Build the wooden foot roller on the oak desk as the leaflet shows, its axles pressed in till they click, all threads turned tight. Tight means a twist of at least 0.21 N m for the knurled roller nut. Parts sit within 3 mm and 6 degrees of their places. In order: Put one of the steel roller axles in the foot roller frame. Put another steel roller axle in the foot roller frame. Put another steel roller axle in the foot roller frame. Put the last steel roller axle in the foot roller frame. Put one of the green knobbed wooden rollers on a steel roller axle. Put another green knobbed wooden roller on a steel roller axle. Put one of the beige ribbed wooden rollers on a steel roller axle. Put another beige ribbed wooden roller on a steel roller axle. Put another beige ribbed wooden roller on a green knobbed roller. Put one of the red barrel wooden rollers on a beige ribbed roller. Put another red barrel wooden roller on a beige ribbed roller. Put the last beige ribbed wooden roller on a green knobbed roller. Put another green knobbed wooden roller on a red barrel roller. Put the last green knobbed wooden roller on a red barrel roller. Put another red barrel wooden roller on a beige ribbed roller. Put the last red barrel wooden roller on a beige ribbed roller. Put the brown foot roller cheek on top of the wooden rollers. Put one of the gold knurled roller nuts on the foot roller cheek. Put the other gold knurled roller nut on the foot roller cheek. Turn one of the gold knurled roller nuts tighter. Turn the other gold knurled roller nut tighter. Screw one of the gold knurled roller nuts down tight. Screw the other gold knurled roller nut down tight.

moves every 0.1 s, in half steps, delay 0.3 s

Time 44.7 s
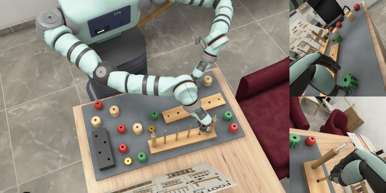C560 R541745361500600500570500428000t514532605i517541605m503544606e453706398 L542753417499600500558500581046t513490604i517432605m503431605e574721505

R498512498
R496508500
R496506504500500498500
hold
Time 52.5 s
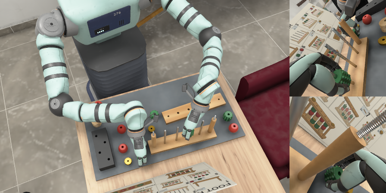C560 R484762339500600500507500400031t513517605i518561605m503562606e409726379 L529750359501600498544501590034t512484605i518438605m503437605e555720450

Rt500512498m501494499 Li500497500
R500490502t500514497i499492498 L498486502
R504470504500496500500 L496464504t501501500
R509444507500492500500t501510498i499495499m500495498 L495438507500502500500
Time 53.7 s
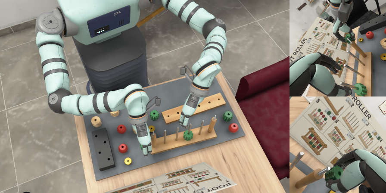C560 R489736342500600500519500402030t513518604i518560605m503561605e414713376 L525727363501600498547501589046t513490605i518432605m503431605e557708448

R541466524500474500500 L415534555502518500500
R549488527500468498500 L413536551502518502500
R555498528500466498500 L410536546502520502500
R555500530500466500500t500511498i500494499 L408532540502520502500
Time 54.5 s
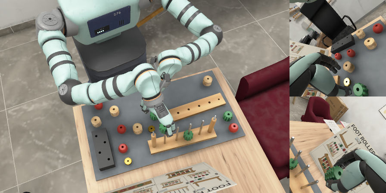C560 R508718350500600500553500415030t513518604i518560605m503561605e427703379 L491740384501600499568500574046t513490605i518432605m503431605e555719450

R511500509t500512498i499493499 L403532514500518502500
R500498504500498498500t500509498i499495499m501495499 L412528509500516500500
L430520507500512500500
Rt500510498i500495499 L454512505
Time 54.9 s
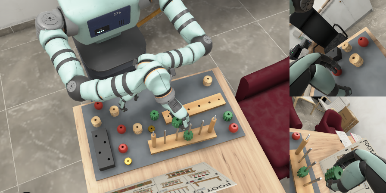C560 R518718356500600500569500428030t513518604i518560605m503562605e433703382 L470748389500600500577500564046t513490605i518432605m503431605e544726443

L480502502
L496498502500502500500
hold
hold
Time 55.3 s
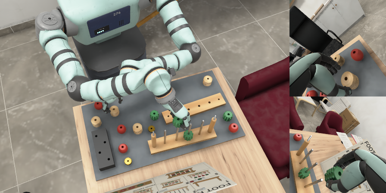C560 R518718356501600500570499428031t513518604i517560605m504561606e433703382 L454753390500600500582499557046t513490605i518432605m503431605e534729438

R500516504496500502500
R505534506494500503500
R505534506
R500526504498500500500
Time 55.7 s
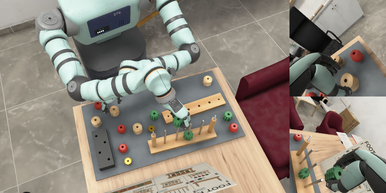C560 R518719356501600500570499428031t512518604i518560605m504561606e433703382 L454753390500600501583499556046t513490605i518432605m503431605e533729438

R498522502
R498518502
hold
R498500502
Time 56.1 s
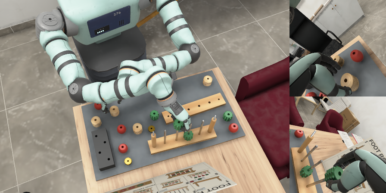C560 R519726356499600497570498428031t512518604i518560605m504561606e433707382 L454753390500600500583499556046t513490605i518432605m503431605e534729438

hold
hold
R498518502 L500518500
R498542502 L500538498498498502500t500497500i500503500m500503500
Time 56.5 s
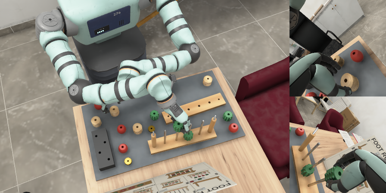C560 R519729356499600497570498428031t512518604i518560605m504561606e432709382 L454753390500600500583499556046t513490605i518432605m503431605e534729438

R498566502 L500540500t500492500i500509500m500509500
R498578502t501508499i499496499m500496499 L500530502t500488500i500512500m500512500
R498568502t500503500i500499500m500499500 L498516502t500488500i500511500m500511500
R498548502t500499500i500501500m500501500 L498506502t500498499i499500500m500499499
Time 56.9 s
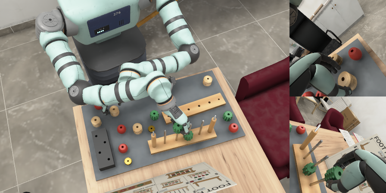C560 R519734356499600497570498428031t512518604i518560605m504561606e431712382 L454758390500600500582500557045t513489605i518433605m503432605e533732439

R498524502t500499500i500501500m500502500 L500502502t500492498i499502499m501499499
R498504502t500498500i500502500m500502500 Lt501487496i499505498m501501498
Rt500498500i500503500m500502500 Lt501488497m500503499
Rt500495500i500506500m500505500 Lt501487497i500510498m500507498
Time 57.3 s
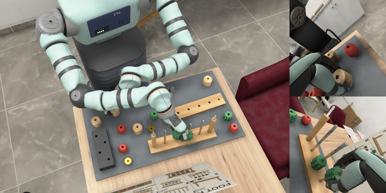C560 R519749356499600497570498428032t512517605i518561606m504562606e430720384 L454762389499600500582501557032t513484605i518440606m503440606e533735441

R498494502t500495500i500506500m500505500 Lm500507499
R490478499 L510484499500498500500
R477458492 L525468493500494500500m500505499
R454440485 L549458485500486500500
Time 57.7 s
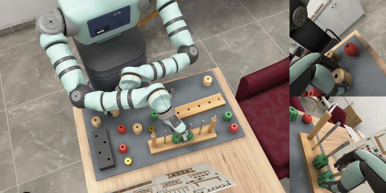C560 R519750356499600497570498428039t512514605i518565606m503565606e430721384 L454763390499600500582501557031t513482604i518439605m503439605e533735441

R436430481 L572454476500478500500e541476512
R427432479 L583454471500474498500e544476516
R424440482 L586456473500474498500
R416468487502500500500 L588456473500476500500
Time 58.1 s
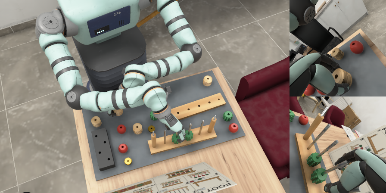C560 R513742354500600497570498428046t512510605i518569606m503569606e425718381 L460757388499600500579501561030t513483604i518440605m503439605e537731441

R407500492502498500500 L587454471500476500500
R401520498502488500500 L585454471500474498500
R398528505502480502500 L585454471500474498500
R397532515502476502500 L586454473500474500500
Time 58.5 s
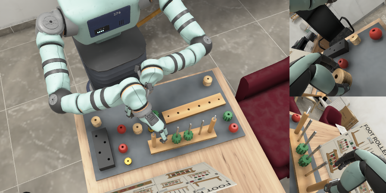C560 R496731349500600497570497428046t512510605i518569606m503569606e411715376 L480748381499600500566501575030t513483604i518440605m503439605e547725445

R400534526502474502500 L586454473500474500500
R405534538502474502500 L588456473500476498500
R408534546502476500500 L588454473500476498500
R413534555504476500500 L586456473498474498500
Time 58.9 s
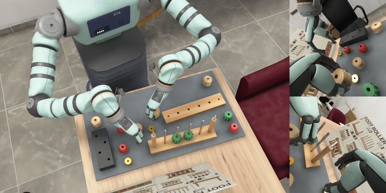C560 R474737350501600497579498438046t512510605i518569606m503569606e388722377 L499738375499600500549501587030t513483604i518440605m503439605e555717449

R418532563504476502500 L585454471498474500500
R423530570502476502500 L588454473500474500500
R429530576502478502500 L584456473500476498500
R443526568504482502500e439502551 L568464479500480498500
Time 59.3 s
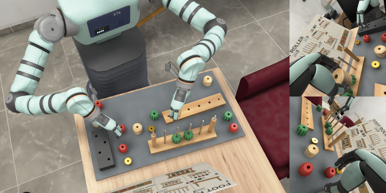C560 R454745359502600498589498454046t512510605i518569606m503569606e364726385 L519729368500600500532500595030t513483604i518440605m503439605e560709451

R457518555504486502500e458504541 L549474487498486498500
R475510533502492502500 L527484493498492498500
L510492499
R498498502
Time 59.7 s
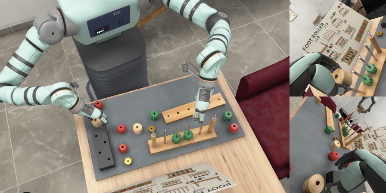C560 R439752374501600499595499469046t512510605i518569606m503569606e347726397 L537720362500600500514500599030t513483604i518440605m503439605e560703451

hold
L498500502
L498514504t500487497
L499532506498500498500
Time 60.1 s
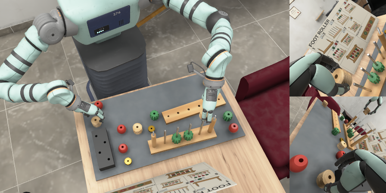C560 R435753378501600500596500472046t512510605i518569606m503569606e343726400 L541718361500600499511501599030t513483604i518440605m503439605e560701451

L501536506
L500530504498500500500
L500524502
L500520502
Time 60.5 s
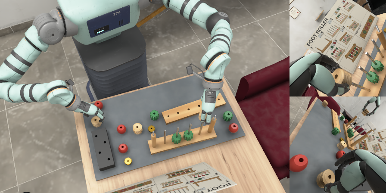C560 R435753378500600501596500472046t512510605i518569606m503569606e343726400 L540722361501600499511501599030t513483604i518440605m503439605e561704452

L500510502
hold
hold
hold
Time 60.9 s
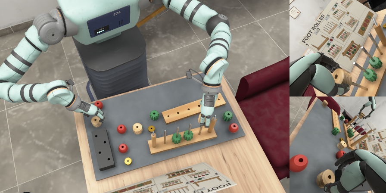C560 R435753378500600501596500472046t512510605i518569606m503569606e343726400 L541729361501600498511502599030t512483604i518440605m503439605e561708453

hold
R500518504498498500500 L498518504
R500538504t500504500i500497500m500496500 L500544502
R500538502t500510500i500492500m500491500 L500566502
R500528502t500513500i500488500m500487500 L500578502t501490499i500507499m501504499
R500516502t500506500i500493500m500494500 L500568502t500497500i500502500m500501500
